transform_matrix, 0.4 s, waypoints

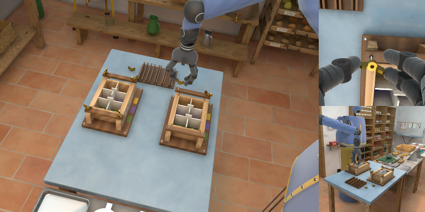R 711 -395 144, 0 0 -100, -97 -26 0, 34, tips 0 -29 177, 15 26 178, -15 29 179. Base. Camera 413 602 1108, 24 -62 -75, -89 -45 9
matrix: 0.257 -0.966 -0.001 0.711 -0.966 -0.257 0.003 -0.395 -0.003 0.000 -1.000 0.144; gripper: 0.034; thumb: 0.000 -0.029 0.177; index: 0.015 0.026 0.178; middle: -0.015 0.029 0.179
base: 0.000 0.000 0.000

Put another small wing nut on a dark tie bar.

matrix: 0.257 -0.966 -0.001 0.711 -0.966 -0.257 0.003 -0.393 -0.004 0.000 -1.000 0.142; gripper: 0.032; thumb: 0.000 -0.026 0.176; middle: -0.015 0.026 0.177
base: 0.000 0.000 0.001
